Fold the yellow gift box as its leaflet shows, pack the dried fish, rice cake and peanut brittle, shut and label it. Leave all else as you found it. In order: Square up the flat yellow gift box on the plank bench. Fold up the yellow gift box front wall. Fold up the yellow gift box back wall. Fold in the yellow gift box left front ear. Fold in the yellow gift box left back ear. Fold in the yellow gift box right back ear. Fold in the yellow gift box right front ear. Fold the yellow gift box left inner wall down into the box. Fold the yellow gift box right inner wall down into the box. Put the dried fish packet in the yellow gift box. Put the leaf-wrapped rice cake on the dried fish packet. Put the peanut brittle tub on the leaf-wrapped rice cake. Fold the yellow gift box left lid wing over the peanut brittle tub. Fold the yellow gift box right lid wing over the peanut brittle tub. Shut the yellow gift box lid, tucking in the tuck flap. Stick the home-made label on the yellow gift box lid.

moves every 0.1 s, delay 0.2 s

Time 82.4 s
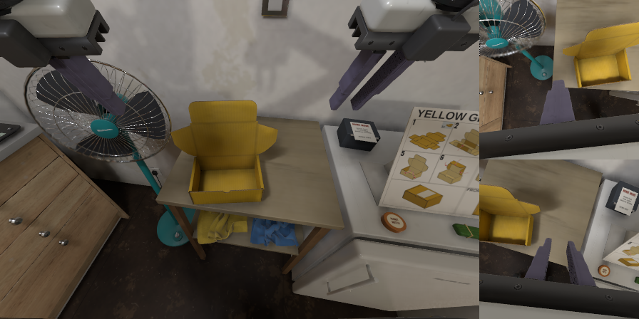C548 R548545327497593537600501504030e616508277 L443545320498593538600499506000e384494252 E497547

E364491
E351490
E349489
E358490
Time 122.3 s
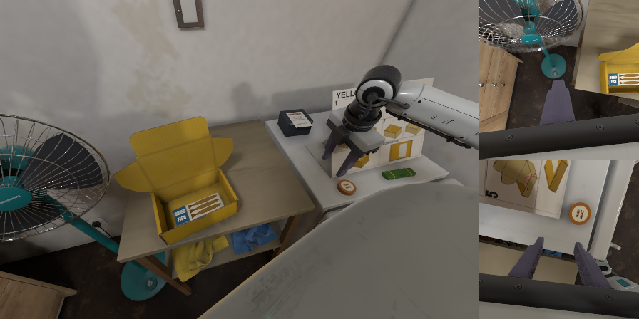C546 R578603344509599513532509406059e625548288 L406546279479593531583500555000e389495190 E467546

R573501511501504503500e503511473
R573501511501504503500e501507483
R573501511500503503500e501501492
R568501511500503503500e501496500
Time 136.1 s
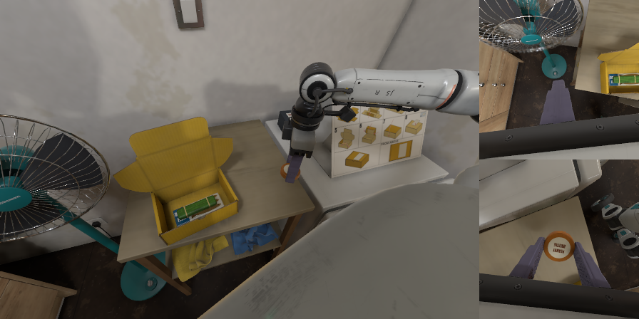C546 R535604336501600500485500401057e610533313 L406546279479593531583500555000e389495190 E467546

R431501485500476501500
R432501481500482501500
R432502478500486502500e432490516
R434503477500488502500
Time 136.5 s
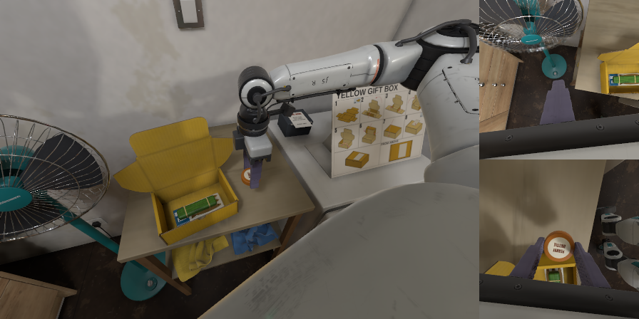C546 R506604330502600500527500404057e582523330 L406546279479593531583500555000e389495190 E467546

R440508479500490501500
R448515483500492501500
R460526489
R472534494500498502500
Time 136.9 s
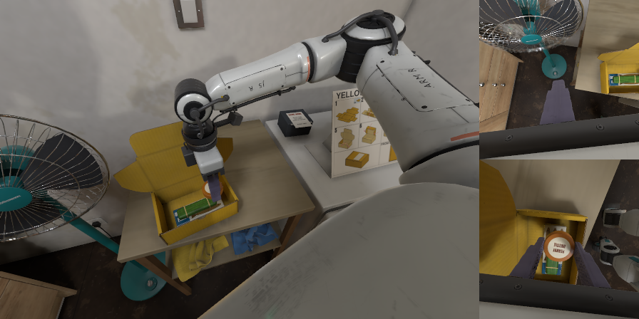C546 R479606320502600500543500410057e553521335 L406546279479593531583500555000e389495190 E467546

R485530498
R495519500500500501514
R500508501
hold
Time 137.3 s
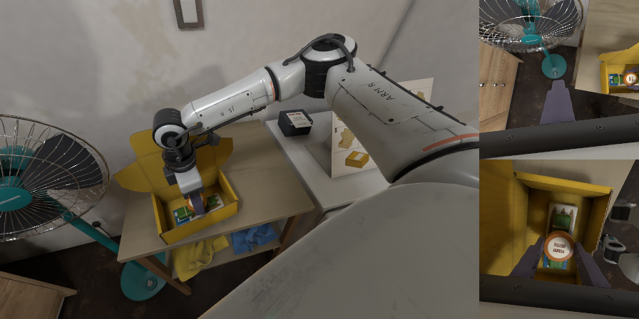C546 R469618318501600500546500411057e539528334 L406546279479593531583500555000e389495190 E467546

R500500500
hold
hold
R503476500e506483499 L505515512498483492510
R509453502500500500489 L511530524496467484521
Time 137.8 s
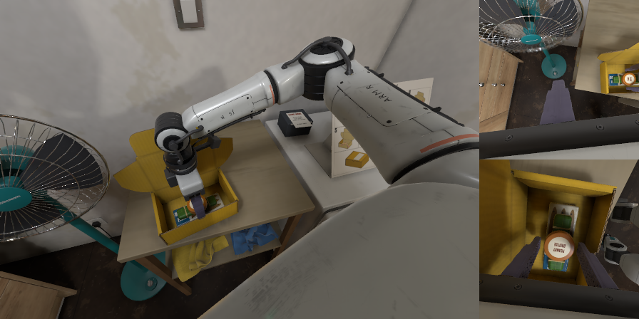C546 R469620318500600500546500411071e539529334 L406546279479593531583500555000e389495190 E467546

R523450507498500502500 L515536530495461481500
R536460511496500503480 L515535529495461481524
R542466515496500504500 L516533529495461481500e506506539
R543468518496500505500 L515533530496460481511e506510536
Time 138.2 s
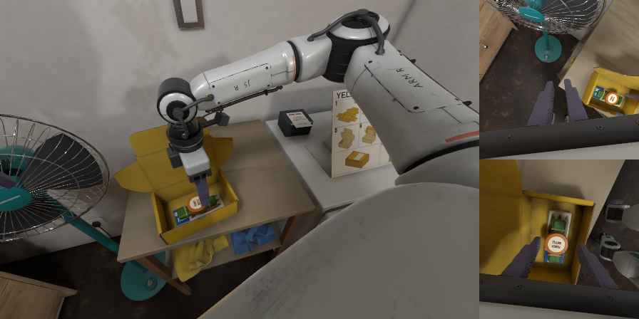C546 R476602320498600499546500411071e547521334 L410558289490598518548489587031e391493204 E467546

R540468522496500506500 L515533531496460481500e504515532
R535467527496500506500 L515533532496461481507e503518530
R524470538497500506500 L514531536496466483500e504521531
R513476547497500506500 L513528538497472487500
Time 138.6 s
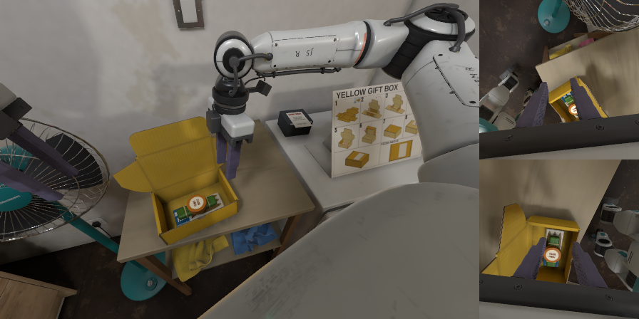C546 R493588328489599493546499411051e573519332 L417572302511599510487492599050e393498221 E467546

R501484551498500505500 L508517526499484493500
R492490547499500504500
R492494527 L499499500501499500500
R496498508
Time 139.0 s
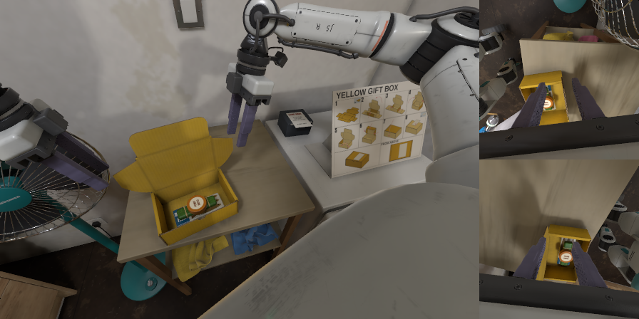C546 R497579348480597489546499411051e582521329 L421582314523597511454501589050e396506233 E467546

hold
hold
hold
hold
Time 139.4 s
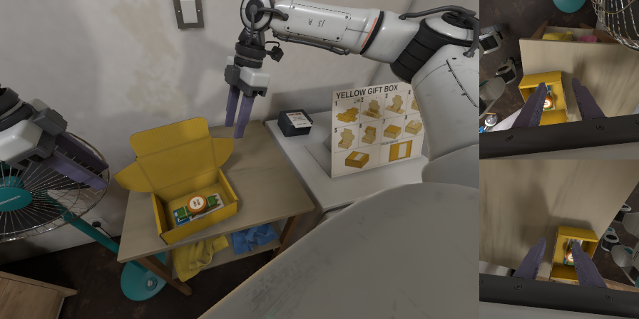C546 R496578353479597489546500411051e579521331 L421582314523597512454500589050e395506233 E467546

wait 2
L499499500
hold
L500500500
hold
R497508499500500500491 L502508501500500499492
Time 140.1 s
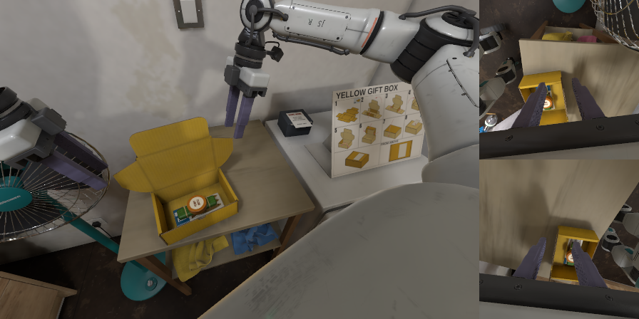C546 R496578353479597489546500411051e579521331 L421582314523597512454500589050e395506233 E467546

R493521498499500500500 L505521504499500499500
R492529497499500500469 L507529505499500499470
R492528497499500500500 L507528505
R495519497499500500460 L505519502500500500469
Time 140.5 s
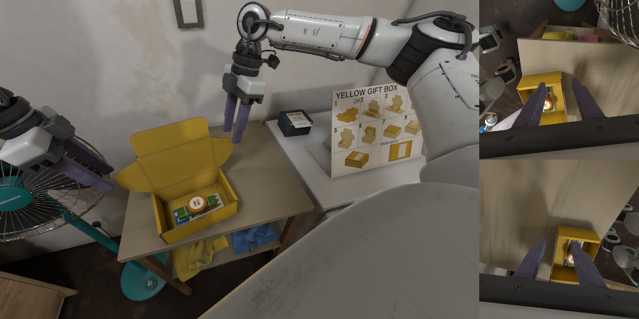C546 R494583352479597488546499411051e578522331 L422588315524597511454501589042e395508234 E467546

R498508499500500500473 L502509501
hold
hold
R500501498500509500500e504495498 L503503496499492500500
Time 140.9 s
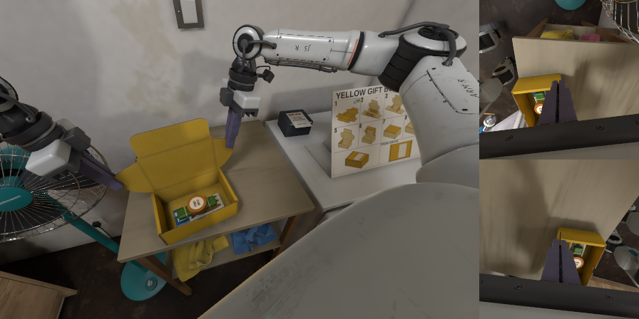C546 R492590352479597488546499411002e576525332 L424594317524597511454501589002e396512237 E467546

R501501493500523499500 L507503491499477500500
R500501490501535500500 L511503489500464501500e503473486
R496501489501542500500 L513503490500457501500e513464490
R490501491502545500500 L515503495501453501500
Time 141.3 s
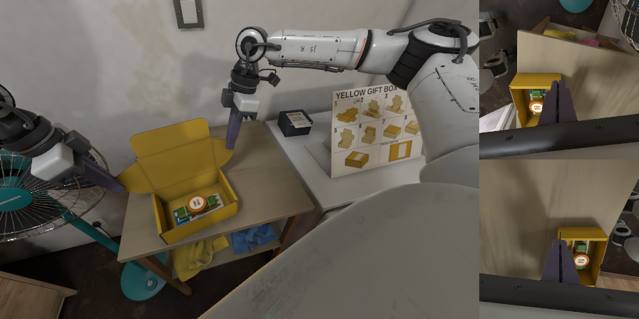C546 R493590350477597493525499403002e578524332 L426594314520597516435501576002e395509234 E467546

R485502492503546502500 L515504501502452502500
R480502495503546502500 L515504508503452501500
R476502500502545502500e466486507 L514504514503452500500
R472502504501544503500e458485507 L511504521502453500500e559485530
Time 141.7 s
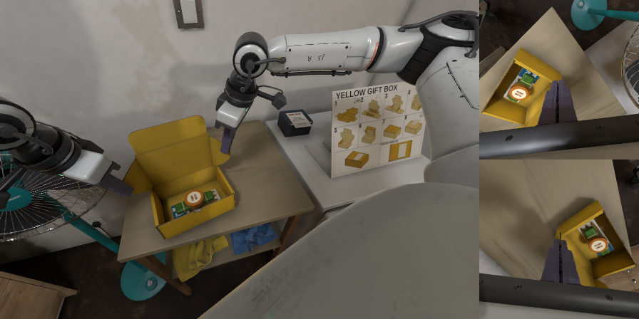C546 R489590346477596512459502409002e580521330 L432594313504596528402499517002e404493233 E467546

R469502508501543503500 L509504526502453499500e542503531
R472504511503533504500 L503506524505464500500e524512525
R480506513508515506500 L494509520509482503500e514509514
R488509513512502507500 L490512515512494507500e515502508
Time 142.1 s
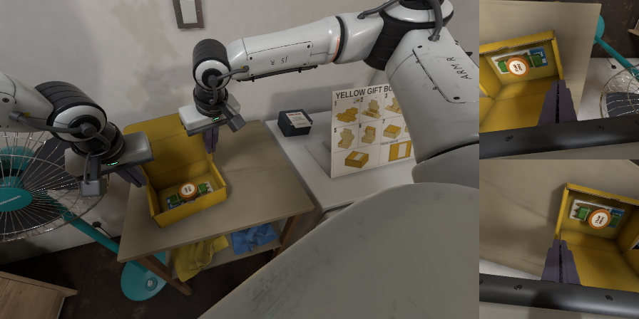C546 R477591348486595527412500452002e563516333 L436595322484594529413500451002e426486244 E467546

R492510512514497508500 L488513513514499509500e522500509
R493511511515496507500 L488514510514500509500e521502510
R493512510515496507500 L489514508513500509500e509510511
R494512508514497507500 L490514507512500509500e497518513
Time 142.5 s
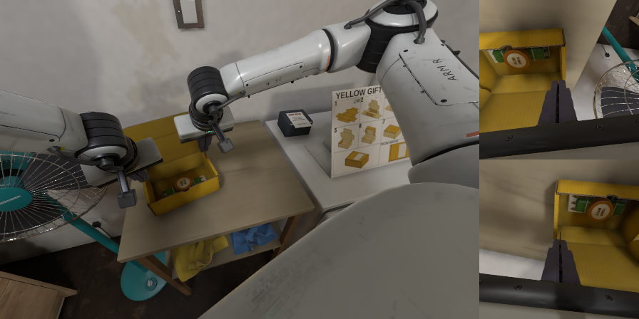C546 R472594353476586545410498456002e560517334 L433599328472585545417503444002e434487248 E467546

R496511507513498506500 L492513507511501508500e488522513
R497510506511497505500 L493511505509501508500e484523511
R499508504510496503500 L494510503507502508500e483523509
R501506502507497502500 L496507501505503506500e487517505
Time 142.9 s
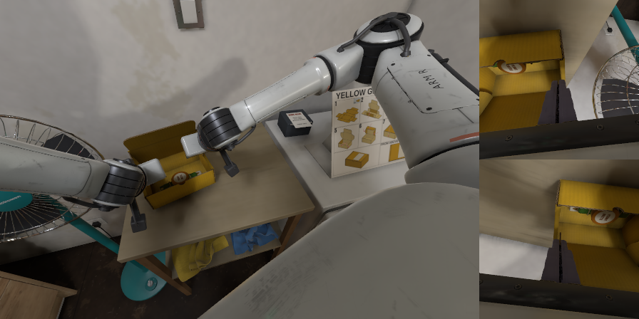C546 R469599356465572560413498451002e560522335 L429605331463570561415502447002e433493253 E467546

R501503500503498501500 Le495507502
hold
R500500500
hold
